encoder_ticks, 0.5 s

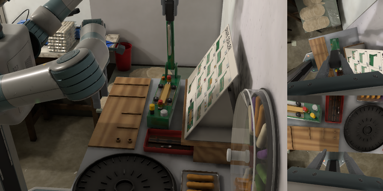R joints 113 21 -91 125 -68 84 -70, 408 -27 204, 0 0 -100, -12 -99 0, 70. L joints 133 38 -114 73 -61 104 -66, 635 347 397, 0 2 -100, 99 -12 0, 36. Torso joints 664. Base. Camera 689 -1047 870, -10 84 -53, 99 10 -3
3334,2286,1013,3473,1271,3000,1253,70,3563,2485,748,2876,1354,3233,1293,36,664,0,0,2048

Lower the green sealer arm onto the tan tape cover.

3334,2285,1012,3472,1271,3000,1253,70,3518,2431,770,3027,1382,3114,1480,35,664,0,0,2048
